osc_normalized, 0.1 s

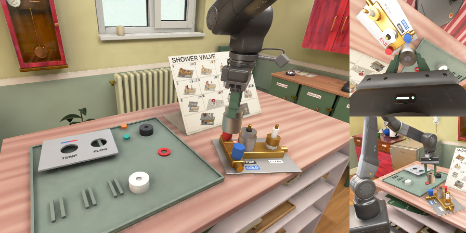R 490 97 182, 0 1 -100, -92 40 0, 46. Base. Camera -36 252 418, 89 1 -45, 3 -100 3

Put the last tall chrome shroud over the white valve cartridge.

[0.043, -0.134, 0.044, -0.002, 0.000, -0.007, 0.31, 0.000, 0.000, 0.000]
